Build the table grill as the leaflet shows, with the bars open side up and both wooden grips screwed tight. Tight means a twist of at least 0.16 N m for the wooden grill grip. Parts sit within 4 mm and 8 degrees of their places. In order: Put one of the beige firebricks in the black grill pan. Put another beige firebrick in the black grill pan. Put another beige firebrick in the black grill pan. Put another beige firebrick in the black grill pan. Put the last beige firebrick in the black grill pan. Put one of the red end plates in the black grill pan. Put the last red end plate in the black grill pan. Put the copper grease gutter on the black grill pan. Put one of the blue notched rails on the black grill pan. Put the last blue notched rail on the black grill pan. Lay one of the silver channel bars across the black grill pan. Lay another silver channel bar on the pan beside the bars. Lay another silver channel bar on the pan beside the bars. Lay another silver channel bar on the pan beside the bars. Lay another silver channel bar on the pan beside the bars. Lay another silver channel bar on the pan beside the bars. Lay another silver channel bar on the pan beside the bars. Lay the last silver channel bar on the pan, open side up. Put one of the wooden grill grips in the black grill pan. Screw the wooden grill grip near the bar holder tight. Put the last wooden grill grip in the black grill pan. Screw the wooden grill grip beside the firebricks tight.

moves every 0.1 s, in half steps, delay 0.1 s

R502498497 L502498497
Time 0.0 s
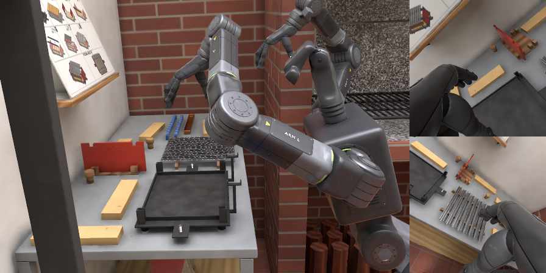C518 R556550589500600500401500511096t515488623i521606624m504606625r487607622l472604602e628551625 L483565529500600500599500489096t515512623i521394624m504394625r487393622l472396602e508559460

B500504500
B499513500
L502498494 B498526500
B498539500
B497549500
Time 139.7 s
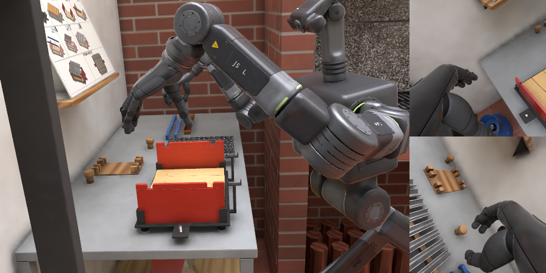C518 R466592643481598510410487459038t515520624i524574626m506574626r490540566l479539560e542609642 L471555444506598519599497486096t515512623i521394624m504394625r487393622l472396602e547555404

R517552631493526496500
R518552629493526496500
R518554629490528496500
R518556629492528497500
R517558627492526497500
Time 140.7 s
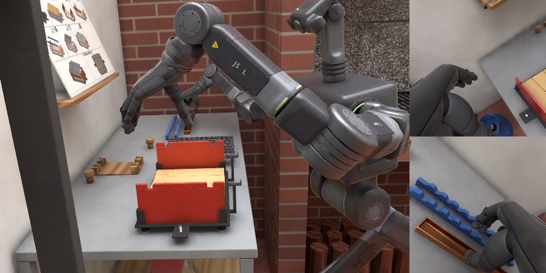C518 R473620704488599501401488502038t515520624i524574626m506574626r490540566l479539560e543600646 L471555445506598519599497486096t515512623i521394624m504394625r487393622l472396602e547555404

R504532524
R500516507
R500506500502502501500
hold
hold
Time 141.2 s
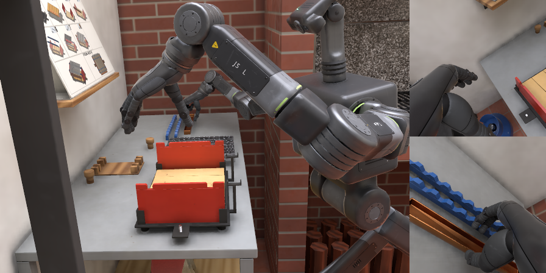C518 R474626709488599501401488505038t515520624i524574626m506574626r490540566l479539560e542599647 L471555444506598519599497486096t515512623i521394624m504394625r487393622l472396602e547555404

hold
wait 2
R503498495
R503496492
hold
hold
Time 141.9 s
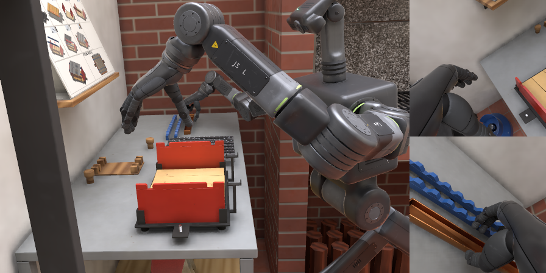C518 R474626709488599501401488506038t515520624i524574626m506574626r490540566l479539560e542600646 L471555444506598519599497486096t515512623i521394624m504394625r487393622l472396602e547555404

hold
R503510499
R503522499498498499500
R501528498
R501524498
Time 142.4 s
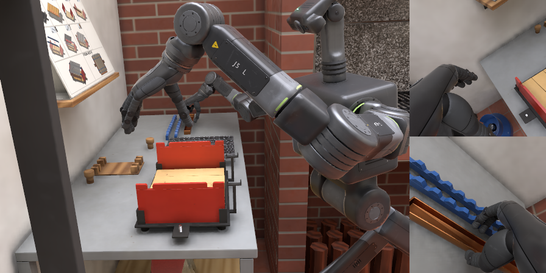C518 R474629708488599500401488505038t515520624i524574626m506574626r490540566l479539560e542601646 L471555444506598519599497486096t515512623i521394624m504394625r487393622l472396602e547555404

R501516498
Rm501500500
Rm501501500
R501500498
hold
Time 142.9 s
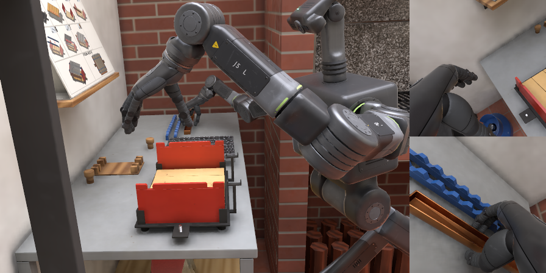C518 R474632709488599500401488505038t515520624i524574626m506573625r490540566l479539560e542602646 L471555444506598519599497486096t515512623i521394624m504394625r487393622l472396602e547555404

Rt500505500i500494500m500494500
Rt500510500i500488500m500489500
Rt500511500i500487500m500488500
Ri500493500m500502500
Rt500506498i499497498m500498498r500500499l500500499
Rt501513496i498494497m499494497r500500497l500500498
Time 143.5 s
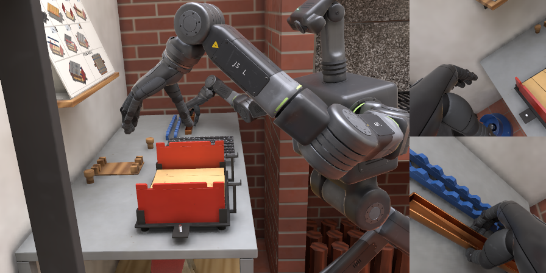C518 R474632708488599500401488505027t515524625i525565627m507567626r490540566l479539560e542601646 L471555444506598519599497486096t515512623i521394624m504394625r487393622l472396602e547555404

Rt502519494i498490496m499490496l501500497
Rr500500497
Rm500491497r500500497l501500497
Rr500500497
Rr500500497l500500498
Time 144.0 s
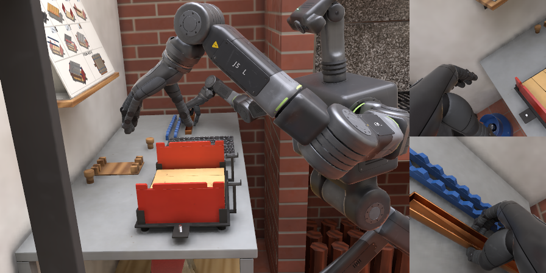C518 R474632708488599500401488505025t515525624i524565625m506566625r490540562l480539556e542602646 L471555444506598519599497486096t515512623i521394624m504394625r487393622l472396602e547555404

Rr500500497l500500498
hold
Rr500501498l500501498
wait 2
R501492498r499501499l500501499
R501484498
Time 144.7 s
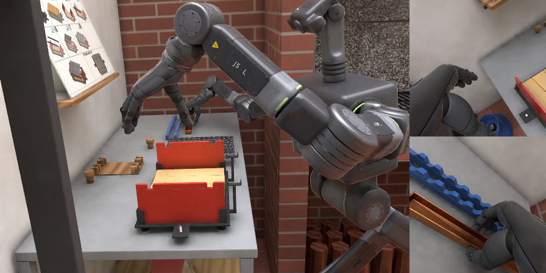C518 R474632708488599500401488505025t515525624i524565625m506566625r491541558l479540552e542602646 L471555444506598519599497486096t515512623i521394624m504394625r487393622l472396602e547555404

R501472498
R501462498r500501499l500501499
R502464497
R503472499
R503484499
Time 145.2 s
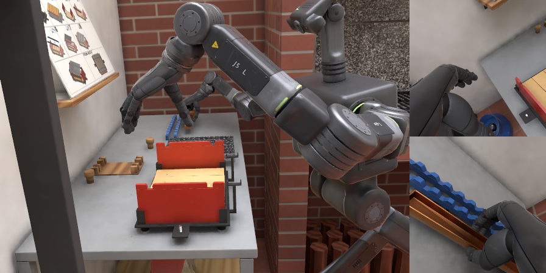C518 R474626708488599500401488505025t515525624i524565625m507566625r490542556l478542551e542600646 L471555444506598519599497486096t515512623i521394624m504394625r487393622l472396602e547555404

hold
hold
R498484489500496500500
R493470477499490502500
R484452457501482503500
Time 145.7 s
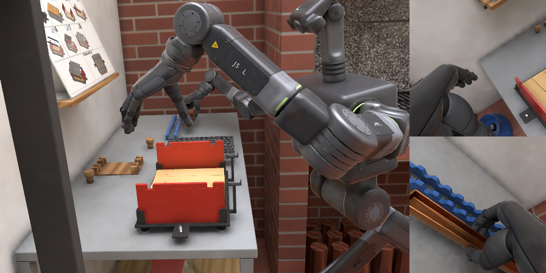C518 R473624707488599500401488503025t515525624i524565625m507566625r490542556l478542551e542599647 L471555445506598519599497486096t515512623i521394624m504394625r487393622l472396602e547555404

R475444439498474503500
R464448418498464503500
R458458405495456504500
R454480393495448504500
R450496388494446506500e477496495
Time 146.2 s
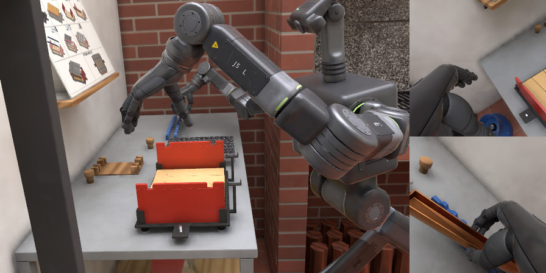C518 R464613687487599494405485471025t515525624i524565625m507565625r490542556l478542551e538598646 L471555444506598519599497486096t515512623i521394624m504394625r487393622l472396602e547555404

R448512384492446505500
R449520385492448505500
R451528386492450505500
R453532387493452503500
R457532392492456502500
